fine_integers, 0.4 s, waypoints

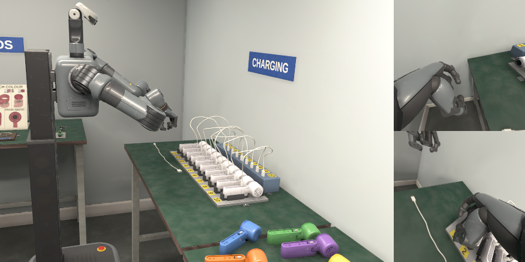R 496 80 128, -2 2 -100, 91 42 -1, 7, tips 17 30 107, 25 63 109, 6 44 75, -13 40 66. L 547 361 136, 7 -41 -91, -98 -22 2, 15, tips 17 -24 108, 26 -69 109, 6 -44 75, -13 -40 66. Base. Camera -13 -1729 627, 34 91 -25, 94 -34 5
49646,8044,12841,-16724,-26280,-62,709,1675,2992,10723,2542,6309,10889,560,4393,7464,-1313,4048,6631,54693,36118,13606,22013,-17593,4689,1532,1691,-2435,10791,2596,-6862,10855,560,-4372,7454,-1313,-4045,6647,0,0,0

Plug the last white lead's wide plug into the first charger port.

47130,13363,3507,-22281,-22096,107,719,1680,2971,10726,2546,6238,10924,560,4402,7464,-1350,4044,6641,54692,36089,13584,22016,-17597,4680,1546,1685,-2446,10789,2561,-6871,10850,560,-4423,7455,-1323,-4043,6657,0,0,1
